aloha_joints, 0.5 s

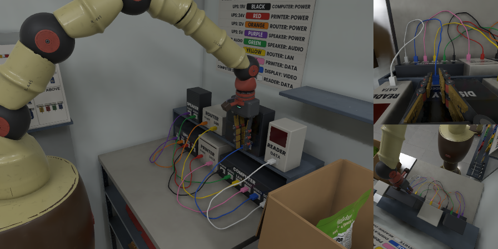R joints 10 37 15 75 1 50 -10, 739 -116 201, 6 0 -100, -1 100 0, 19. Torso joints 392. Base. Camera 85 -756 660, 50 77 -40, 84 -54 0
[0.168, 0.648, 0.258, 1.305, 0.014, 0.864, -0.182, 0.14, 0.392, 0.000, 0.000, 0.000]

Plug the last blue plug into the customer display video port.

[0.168, 0.648, 0.258, 1.304, 0.016, 0.864, -0.184, 0.26, 0.392, 0.000, 0.000, 0.000]
